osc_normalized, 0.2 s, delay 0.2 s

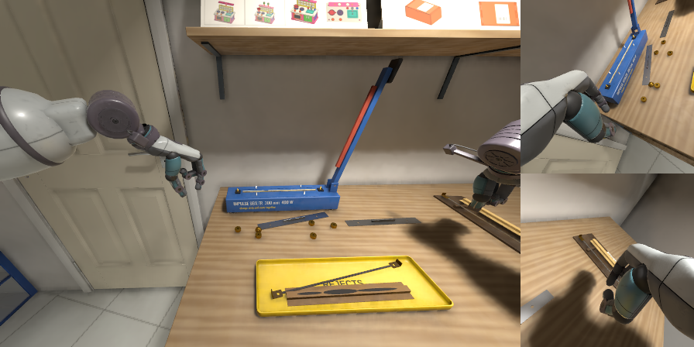R 830 -511 126, 2 -5 -100, 58 -81 5, 1, tips 24 43 133, 27 74 135, 8 54 92. L 654 337 180, 0 0 -100, -91 43 0, 14, tips 21 -34 153, 23 -83 154, 8 -54 93. Base. Head 14 26. Camera 265 22 448, 87 22 -44, 24 -97 0

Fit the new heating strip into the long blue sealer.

[0.129, -0.246, -0.032, -0.010, -0.010, -0.196, 0.98, 0.000, 0.000, 0.000, 0.000, 0.000, 0.000, 0.000, 0.000, 0.000, 0.000, 0.000, 0.000, 0.000, 0.000, 0.000, 0.77, 0.000, 0.000, 0.000, 0.000, 0.000, 0.000, 0.000, 0.000, 0.000, 0.000, 0.000, 0.000, 0.000, 0.000]
